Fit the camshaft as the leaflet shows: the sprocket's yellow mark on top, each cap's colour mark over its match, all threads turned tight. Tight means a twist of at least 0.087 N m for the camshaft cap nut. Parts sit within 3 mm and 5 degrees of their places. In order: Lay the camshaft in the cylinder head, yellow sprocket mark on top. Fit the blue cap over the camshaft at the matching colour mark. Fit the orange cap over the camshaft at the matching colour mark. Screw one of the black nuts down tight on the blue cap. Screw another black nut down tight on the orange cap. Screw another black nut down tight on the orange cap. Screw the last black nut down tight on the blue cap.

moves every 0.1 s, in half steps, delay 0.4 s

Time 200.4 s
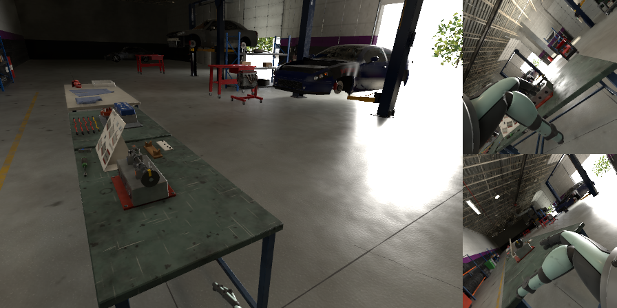C522 R491629346411505546545491589081t513490603i518589604m503590605e528596243 L317616382535586536438550439081t513510603i518411604m503411605e281613286

B504522488
B505526485
B507530483
B508535481
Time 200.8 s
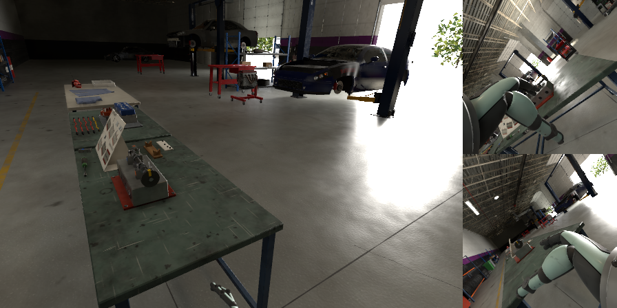C522 R489629347412505547546491588081t513490603i518589604m503590605e524596243 L316616385536587535437550440081t513510603i518411604m503411605e278613289

B509539479
B510542477
B510546475
B511549473
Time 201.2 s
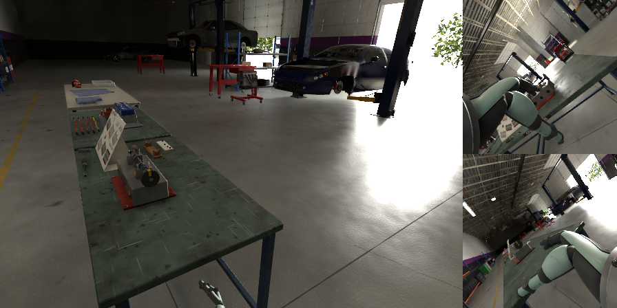C522 R481629348414505551551491586081t513490603i518589604m503590605e513596243 L310616395537586534435550444081t513510603i518411604m503411605e269613299

B512553471
B513556470
B514558468
B515561466
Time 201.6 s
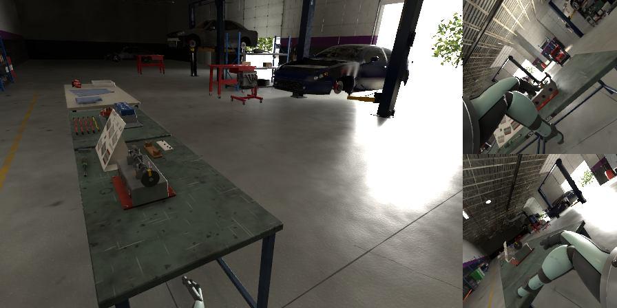C522 R469629352418505557557491582081t513490603i518589604m503590605e494596244 L302616411540587531431550448081t513510603i518411604m503411605e255613318

B515563465
B515565464
B516567464
B517569463
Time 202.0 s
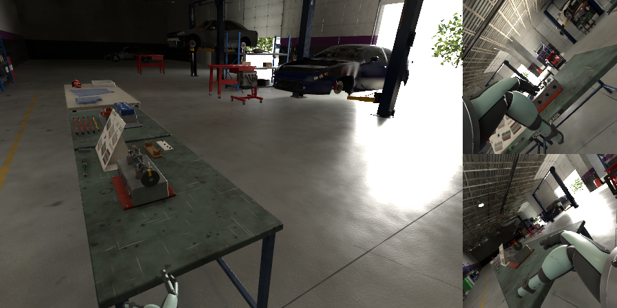C522 R454629357424505565564491576081t513490603i518589604m503590605e470596248 L294616432543586527426550455081t513510603i518411604m503411605e238613343

B517570462
B517571461
B517571460
B518571460
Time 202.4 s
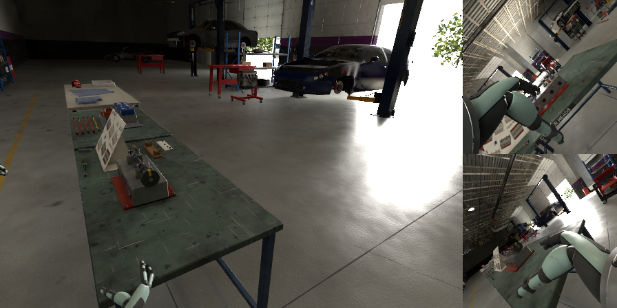C522 R438629365432505573572491568081t513490603i518589604m503590605e441596255 L287616458545586522421550464081t513510603i518411604m503411605e222613375

B518572461
B517572461
B517571461
B517570461
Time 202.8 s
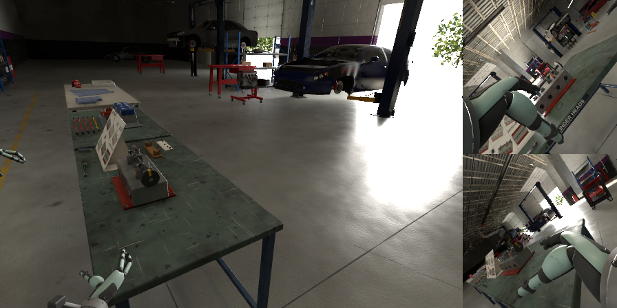C522 R421629376441505581580491559081t513490603i518589604m503590605e412596266 L283616486548586516418550474081t513510603i518411604m503411605e208613412

B517569462
B516567463
B516566464
B516565465
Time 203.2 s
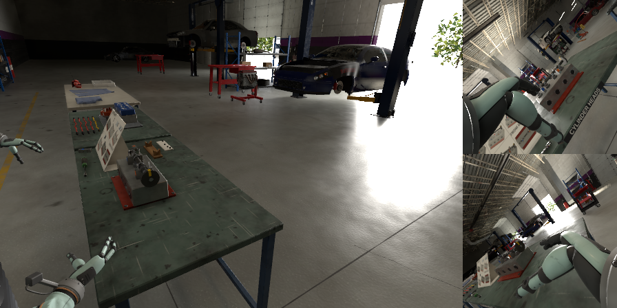C522 R406629389451505587587491549081t513490603i518589604m503590605e383596281 L282616515549586510415550484081t513510603i518411604m503411605e199613451

B515562466
B514559467
B513556469
B512554470
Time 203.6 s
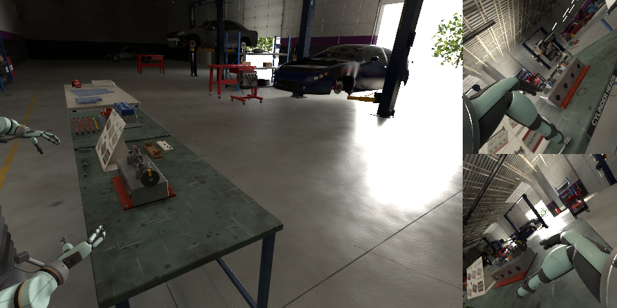C522 R394629403462505592592491539081t513490603i518589604m503590605e358596298 L285616542550586504414550494081t513510603i518411604m503411605e195613488

B512551472
B511548474
B510544476
B509540478
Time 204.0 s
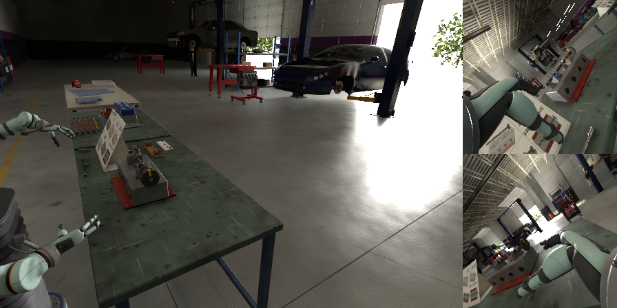C522 R384629416471506596595491529081t513490603i518589604m503590605e338596316 L289616566550586499414550502081t513510603i518411604m503411605e195613521

B508536480
B507532482
B506528485
B506524487
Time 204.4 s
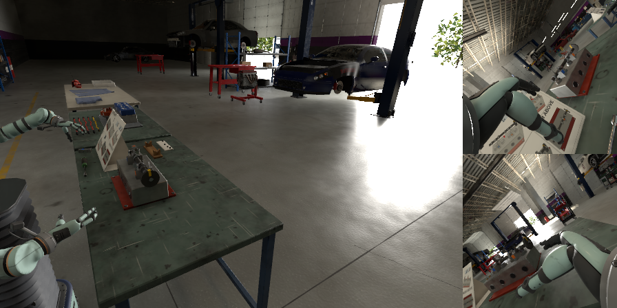C522 R377629427479506598597491522081t513490603i518589604m503590605e322596331 L295616584550586495414550509081t513510603i518411604m503411605e197613548

B505520489
B503515492
B502510495
B501506497
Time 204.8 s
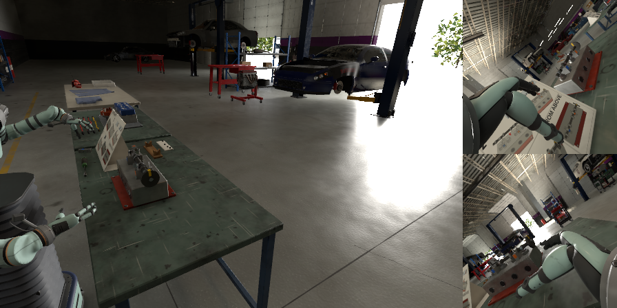C522 R373629435484506599598491516081t513490603i518589604m503590605e313596343 L299616596550586493415550514081t513510603i518411604m503411605e200613566

hold
hold
hold
hold
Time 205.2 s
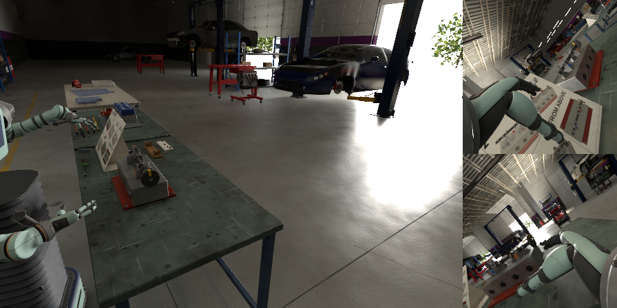C522 R372629438486506599599491514081t513490603i518589604m503590605e309596348 L301616601550586492415550515081t513510603i518411604m503411605e201613574

hold
L487504513508494504500
L477514526516486505500
L462526544527480504500
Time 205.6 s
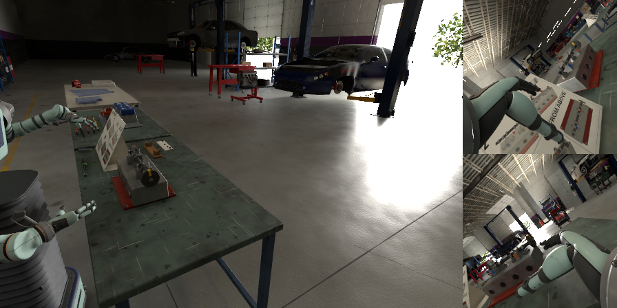C522 R372629438486505599599491514081t513490603i518589604m503590605e308596349 L301616600550586492415550516081t513510603i518411604m503411605e202613575

L448534561535476505500
L440538570533476506500
L437540573528476508500
L434542576516478512500e497514478
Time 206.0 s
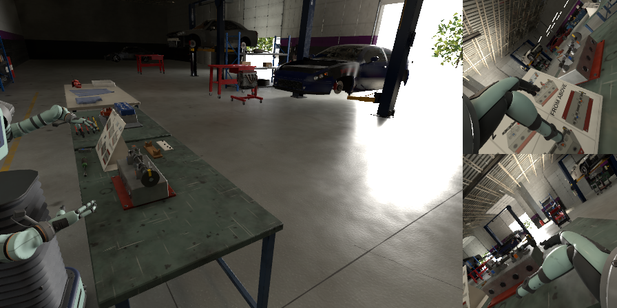C522 R372629438486505599599491514081t513490603i518589604m503590605e308596349 L298619605548588502413547514081t513510603i518411604m503411605e200613573

L433542578503480516500
L435540578488482523500
L435540578475482527500
L435544573464482532500
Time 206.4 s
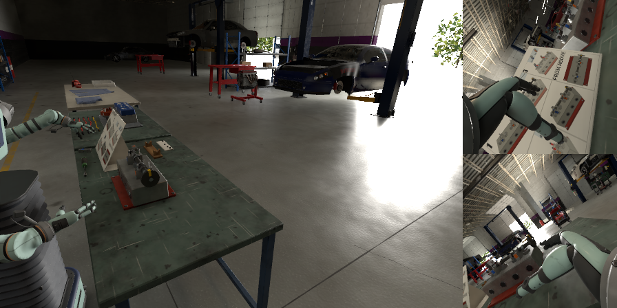C522 R372629438486505599599491514081t513490603i518589604m503590605e308596349 L285628621540587530409540507081t513510603i518411604m503411605e197618564

L442546567458484534500
L455544550465486528500
L471540533478488522500
L484526516490492514500
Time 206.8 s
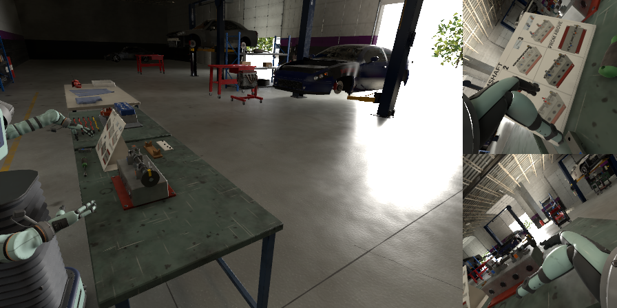C522 R372629438486505599599491514081t513490603i518589604m503590605e308596349 L270638638521595522403523491081t513510603i518411604m503411605e196613569

L495508504
L497500499
hold
L499498498500500500500
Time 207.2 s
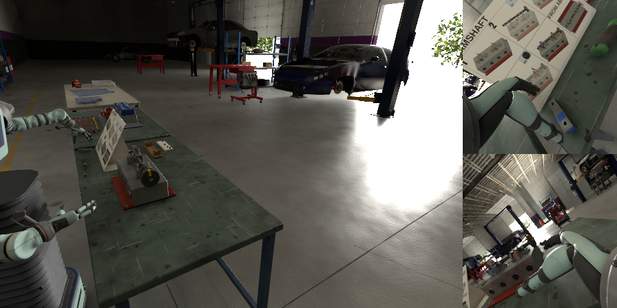C522 R372629438486506599599491514081t513490603i518589604m503590605e308596349 L261648647501600500402501479081t513510603i518411604m503411605e200603581

hold
hold
hold
L501510497
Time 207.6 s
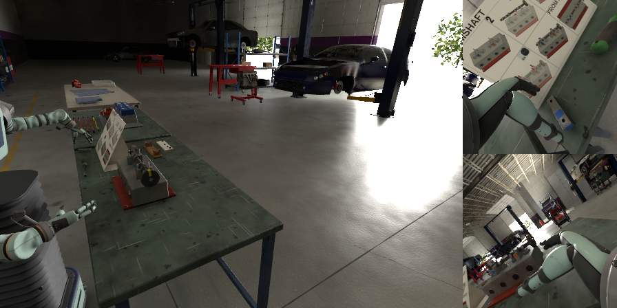C522 R372629438486505599599491514081t513490603i518589604m503590605e308596349 L260649647500600500402500478081t513510603i518411604m503411605e201603582

L504526494
L504538494
L505544496500502500500
L503540497
L499532498
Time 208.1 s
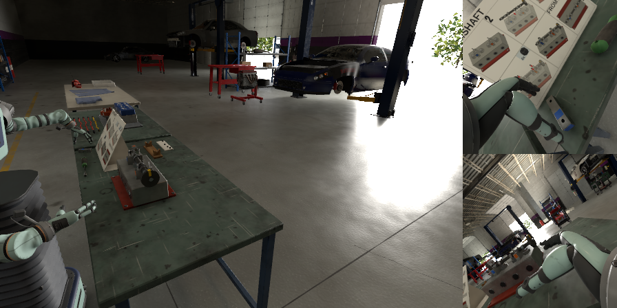C522 R372629438486505599599491514081t513490603i518589604m503590605e308596349 L261651647500600500402500478081t513510603i518411604m503411605e201603582

L497514499
L499502498
hold
hold
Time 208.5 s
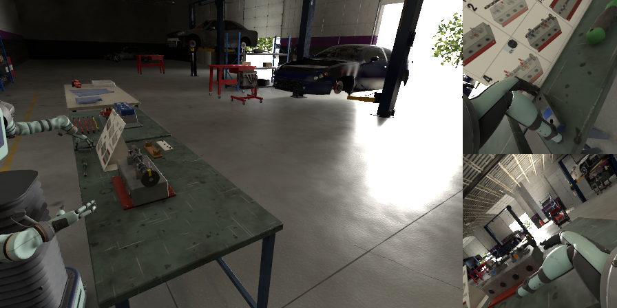C522 R372629438486505599599491514081t513490603i518589604m503590605e308596349 L262660646500600500402500479081t513510603i518411604m503411605e204609581

L497496499t500493501i500503501m500502500
Lt500491501i500508501m500508500
Li500511501m500511500
Lt500496501i500501500m500499500
Lt500488502i500502501m500498500
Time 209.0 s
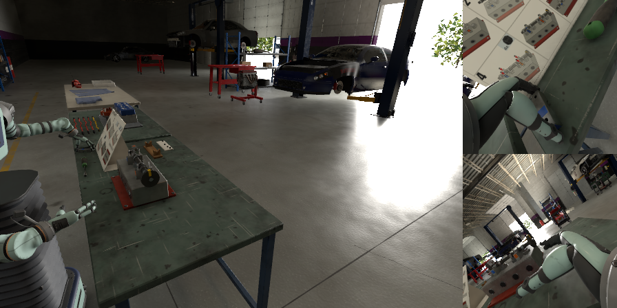C522 R372629438486505599599491514081t513490603i518589604m503590605e308596349 L262663646500600500402500479081t513510603i518411604m503411605e205610581

Lt501480502i500507502m500501500
Lt501480502i499512503m500504501
Lt501481500i499516502m500507500
hold
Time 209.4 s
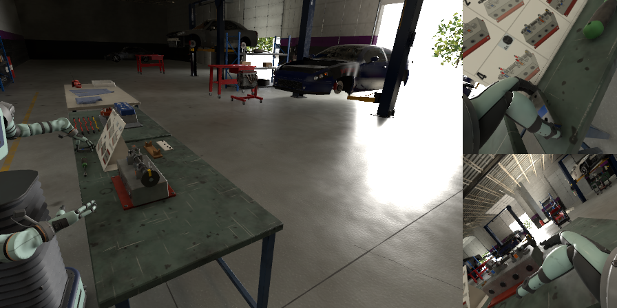C522 R372629438486505599599491514081t513490603i518589604m503590605e308596349 L262663646500600500402500479075t513504604i518416605m503416606e205610580

hold
Li500513502m500505500
L500494500
L499474498e496494499
L501450497
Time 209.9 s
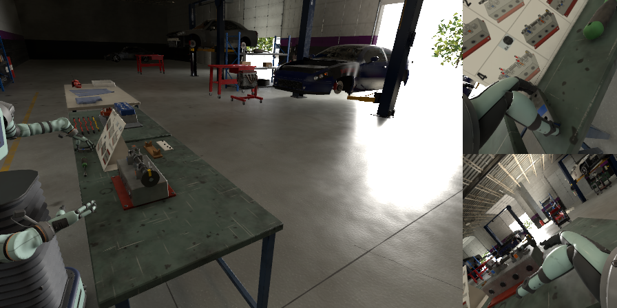C522 R372629438486505599599491514081t513490603i518589604m503590605e308596349 L262663646500600500402500479071t512501605i517417605m503417605e205610580

L511422496503500497500
L527402493508500491500
L542394487511500488500
L555396480512500486500
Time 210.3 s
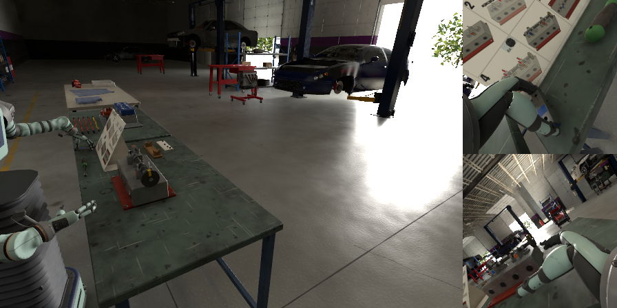C522 R372629438486505599599491514081t513490603i518589604m503590605e308596349 L262659646500600500402500479072t513501605i518417605m503417605e205609580

L562400478513500483500
L565404475515500482500
L568408470517500482500e507496508
L571412467517500480500
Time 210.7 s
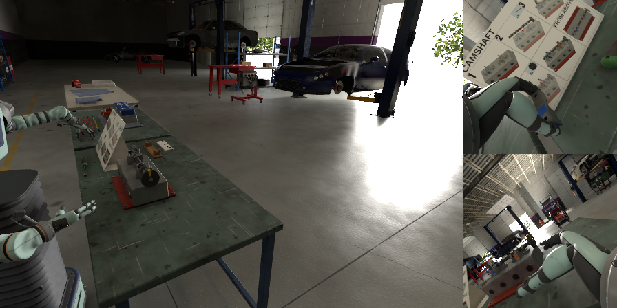C522 R372629438486505599599491514081t513490603i518589604m503590605e308596349 L269639645506600506402508479072t513501605i518417605m503417605e200602582

L574416464515500481500
L576418461515502482500
L578424456513502483500
L582428453512500484500
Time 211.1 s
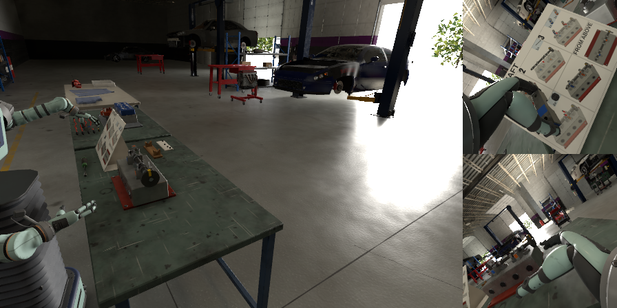C522 R372629438486505599599491514081t513490603i518589604m503590605e308596349 L285618639519596519404522481072t513501605i518417605m503417605e200599583

L583432450512500486500e546486533
L583436446513500487500
L584442442509500489500
L585448439508500491500
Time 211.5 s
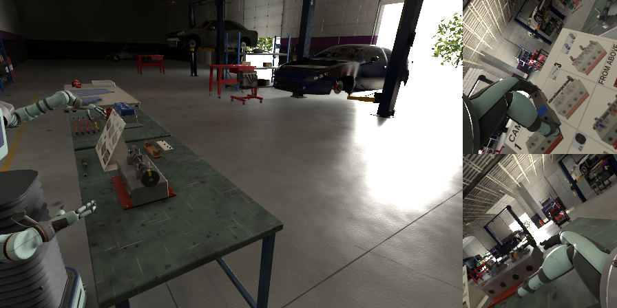C522 R372629438486505599599491514081t513490603i518589604m503590605e308596349 L303601631531591529408536484072t513501605i518417605m503417605e205596588

L588454434504500492500
L589462430500498494500e585440536
L588472428497496497500e596438530
L588480426494492500500e610454523
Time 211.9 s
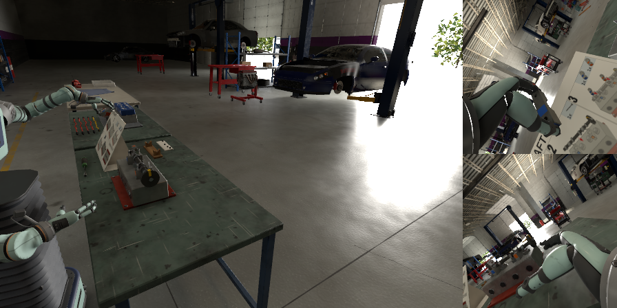C522 R372629438486505599599491514081t513490603i518589604m503590605e308596349 L323588619538585536412545487072t513501605i518417605m503417605e216590597

L583488425488490502500e628496512
L583498419485490505500e642528499
L581512413482490510500e649534482
L577522412479488513500
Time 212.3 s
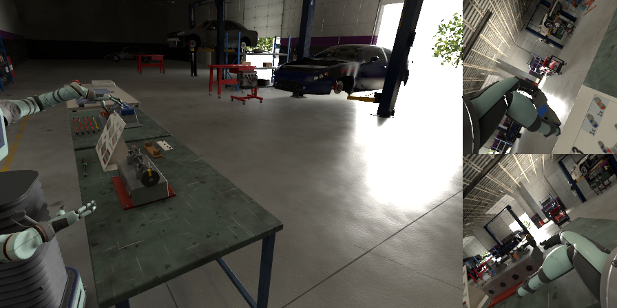C522 R372629438486506599599491514081t513490603i518589604m503590605e308596349 L343581604539584537413547484072t513501605i518417605m503417605e234577605

L571532414477488514500
L565544414476488516500
L556556419474486519500
L549566423475486521500
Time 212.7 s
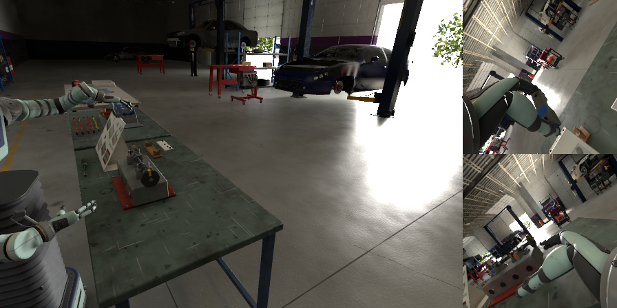C522 R372629438486505599599491514081t513490603i518589604m503590605e308596349 L361583586531590530413539471072t513501605i518417605m503417605e265579604

L540576428477486520500
L530580438479488519500
L519574454484492516500
L507560470490496509500t502481500i499513502
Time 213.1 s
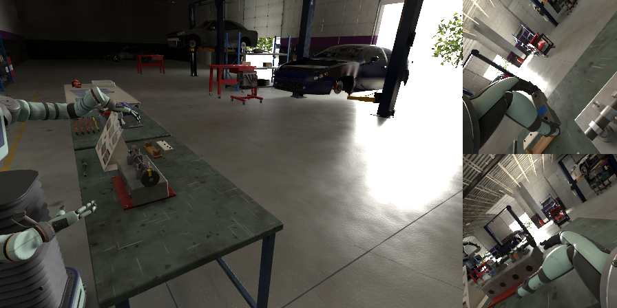C522 R372629438486505599599491514081t513490603i518589604m503590605e308596349 L375595567515598515413520456072t513501605i518417605m503417605e290584594

L500534487495500504500
L497510497
L496500501
L498498501
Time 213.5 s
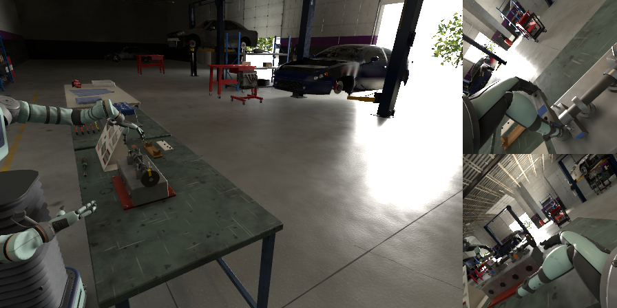C522 R372629438486505599599491514081t513490603i518589604m503590605e308596349 L382613554501600502415502447072t513501605i518417605m503417605e302590583

L498498501
hold
hold
hold
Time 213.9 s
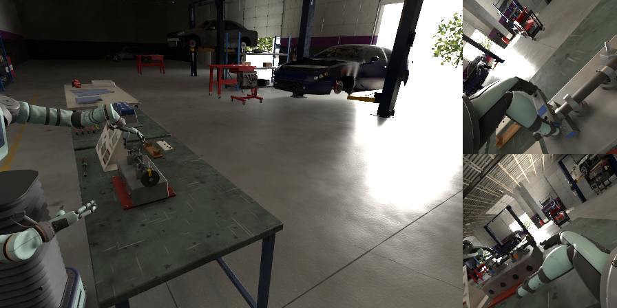C522 R372629438486505599599491514081t513490603i518589604m503590605e308596349 L382616553500600500415500447072t513501605i518417605m503417605e302592581

hold
hold
L497496503
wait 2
L496496501
Lt500481501m501505501
hold
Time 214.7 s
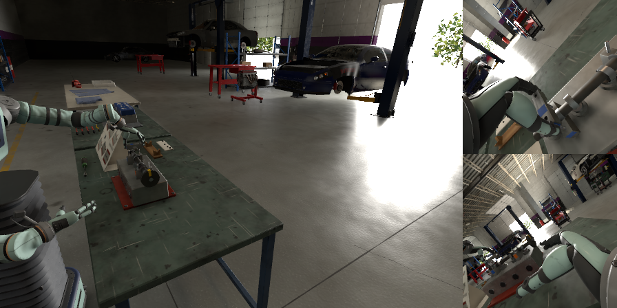C522 R372629438486505599599491514081t513490603i518589604m503590605e308596349 L382616553500600500415500448072t513501605i518417605m503417605e302592582

hold
hold
hold
L496498501
L492502502499500498500
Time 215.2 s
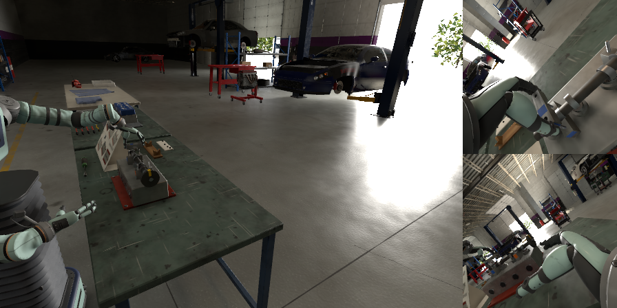C522 R372629438486505599599491514081t513490603i518589604m503590605e308596349 L382616553500600500415500448072t513501605i518417605m504417606e302592582

L490504503
L490506503
L492506501
L494508500
L496508501499500498500
L496508501
